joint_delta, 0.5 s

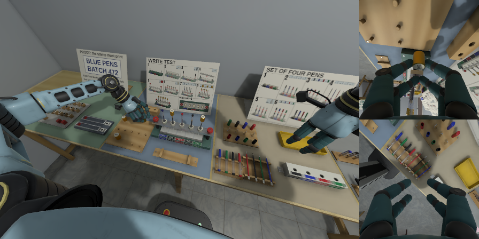R joints 141 68 -124 119 112 -94 87, 391 -277 258, 0 0 -100, 76 -65 0, 30, tips 19 -23 131, 19 23 131, -19 24 131, -19 -23 131. L joints 87 75 -98 97 -64 64 23, 477 297 100, 9 -49 -86, 98 18 0, 18, tips 19 17 130, 19 -18 131, -19 -6 127, -19 7 127. Torso joints 653. Base. Head 15 50. Camera 127 21 567, 62 17 -77, 26 -97 0

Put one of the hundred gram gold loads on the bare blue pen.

R500500500500500500500501t500499501i500501500m500500500r500500500 L621437554566506591694485t500490497i500516493m500505498r500495498 B500500500 E500500
